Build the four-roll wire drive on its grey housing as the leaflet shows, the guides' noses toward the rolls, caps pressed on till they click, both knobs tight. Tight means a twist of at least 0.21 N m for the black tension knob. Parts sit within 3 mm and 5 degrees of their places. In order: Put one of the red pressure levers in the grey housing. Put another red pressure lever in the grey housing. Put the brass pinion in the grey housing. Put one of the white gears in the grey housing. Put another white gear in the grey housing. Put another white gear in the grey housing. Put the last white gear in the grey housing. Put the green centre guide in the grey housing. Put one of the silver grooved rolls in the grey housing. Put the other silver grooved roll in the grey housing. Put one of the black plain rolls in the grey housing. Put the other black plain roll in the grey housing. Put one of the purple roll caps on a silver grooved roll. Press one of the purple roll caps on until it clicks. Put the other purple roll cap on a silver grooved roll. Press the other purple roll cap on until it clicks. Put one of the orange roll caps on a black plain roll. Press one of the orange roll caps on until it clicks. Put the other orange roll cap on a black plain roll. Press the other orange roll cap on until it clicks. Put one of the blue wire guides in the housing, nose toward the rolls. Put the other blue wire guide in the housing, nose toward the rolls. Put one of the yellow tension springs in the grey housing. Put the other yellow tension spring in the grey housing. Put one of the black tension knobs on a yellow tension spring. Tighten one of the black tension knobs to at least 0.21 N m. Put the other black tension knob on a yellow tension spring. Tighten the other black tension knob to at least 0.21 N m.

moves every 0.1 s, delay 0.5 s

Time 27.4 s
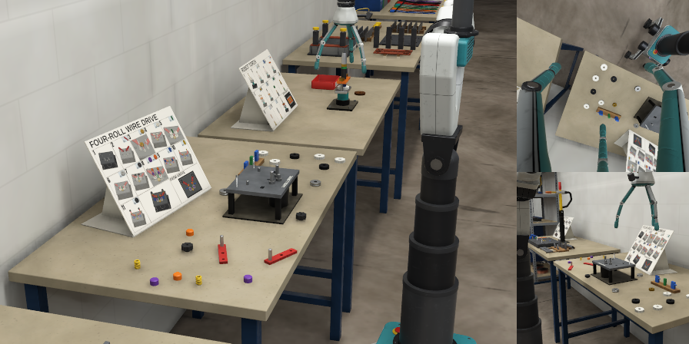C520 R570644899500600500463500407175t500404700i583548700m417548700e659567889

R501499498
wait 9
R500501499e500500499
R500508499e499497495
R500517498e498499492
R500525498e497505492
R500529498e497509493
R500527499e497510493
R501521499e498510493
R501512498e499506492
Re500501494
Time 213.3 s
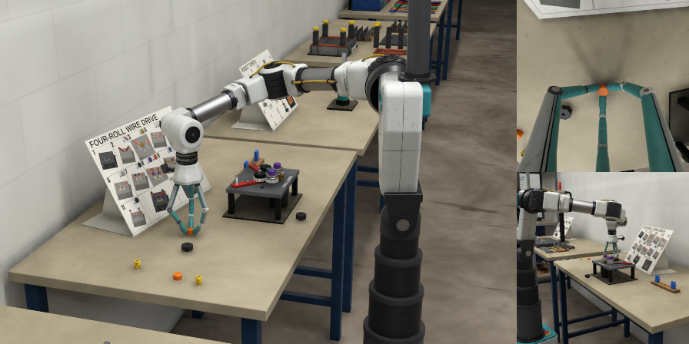C520 R449727743500600500588500547016t500486698i513507699m487507699e512633802

R537459540500527499500
R538461540500527499500
R539464541501527499500
R541469543501526499500
R543475545500526499500
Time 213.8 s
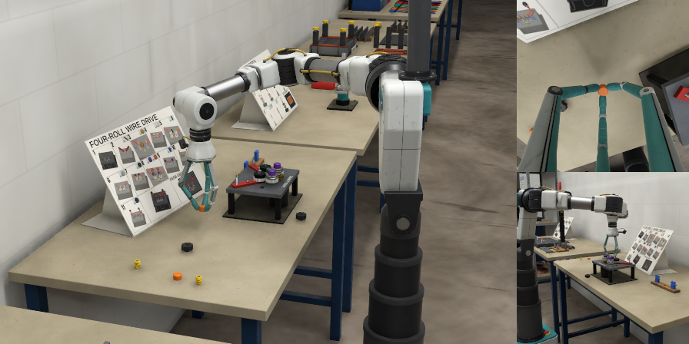C520 R459712754499600500598501522016t500486698i513507699m487507699e523625815

R544481547500526499500
R544487547500526499500
R542493544500524499500
R538497539500521499500
R533500533501517499500
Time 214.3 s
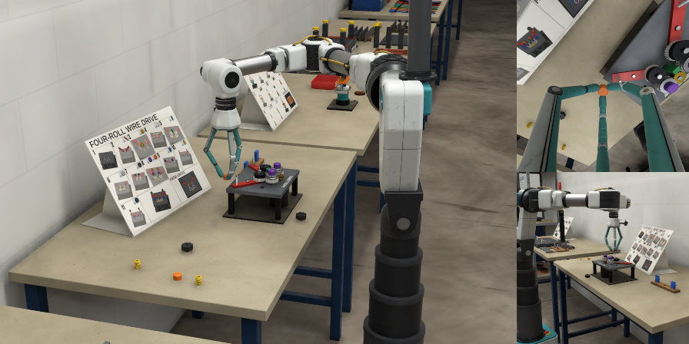C520 R476695774499600500598501480016t500486698i513507699m487507699e546619829

R525503526501513499500
R517507517
R510509509
R505508504
R502505500
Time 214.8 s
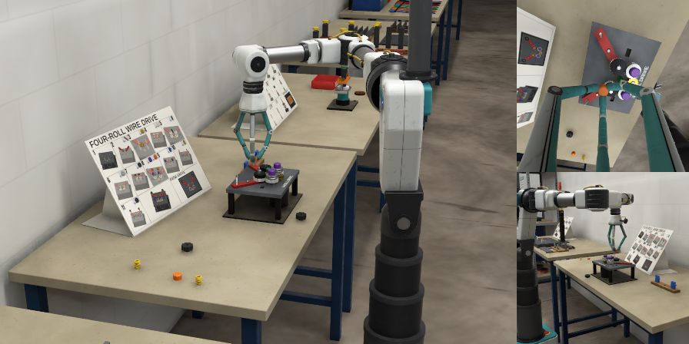C520 R495690794499600499583500444016t500486698i513507699m487507699e573618837

R501502499
hold
hold
R501499499
hold
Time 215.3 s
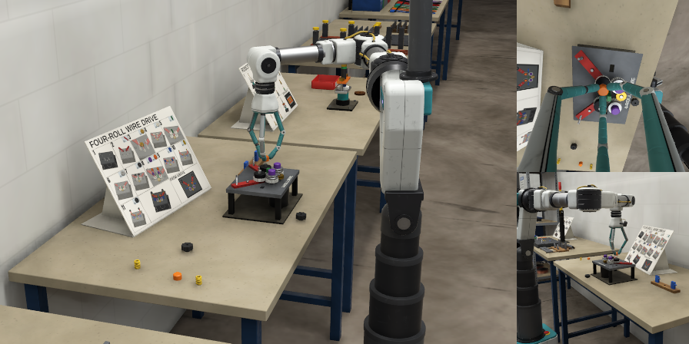C520 R502694803500600500576500435016t500486698i513507699m487507699e584618837

hold
Rt500508498i485493494m514494495
R500500499
R500501498
R500503498
R501504498
R501504499
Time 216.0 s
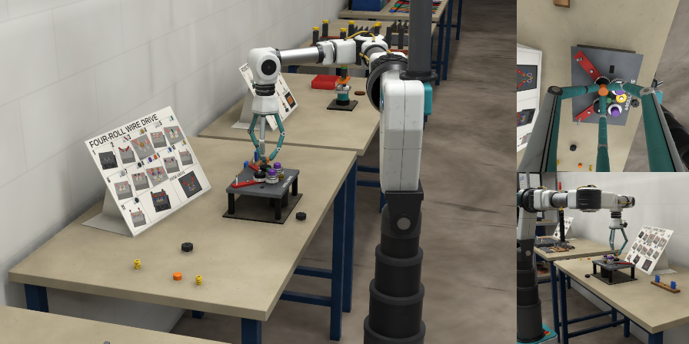C520 R502695803500600500576500435016t500486698i513507699m487507699e584618838

R501504499
R501504499
R501503498
hold
hold
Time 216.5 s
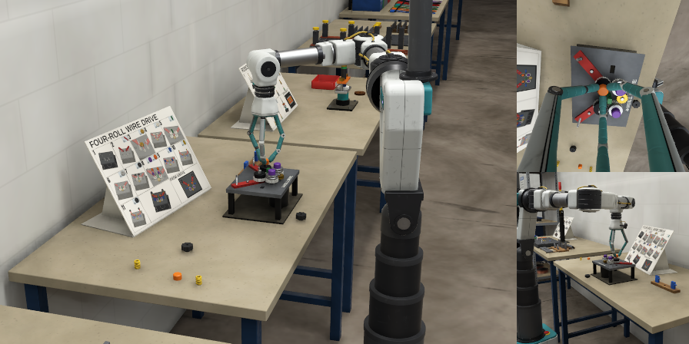C520 R502696803500600500576500435017t500486699i513507699m487507699e583618838

hold
Rt500504499i493497498m507496498
R501499499t500499500i500500501m500500501
Ri501500500m499501500
Rt500499500i501501500m499501500
Rt500498500i501501499m499501499
R501498499t500497500i502501500m498501500
R501494499t500496500i504502500m496502500
R501491499t500496500
